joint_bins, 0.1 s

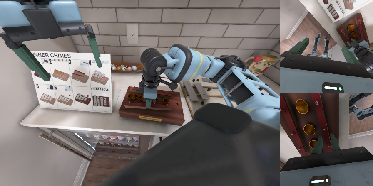R joints 105 54 -74 128 -88 100 19, 388 -219 90, 1 1 -100, -82 57 0, 26. L joints 147 9 -88 80 122 -102 75, 432 -6 319, 0 0 -100, 0 -100 0, 110. Torso joints 440. Base. Camera 166 -42 440, 61 -36 -71, -51 -86 0

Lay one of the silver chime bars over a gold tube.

131 138 134 127 135 133 118 130 128 128 128 128 128 128 128 255 128 128 128 128
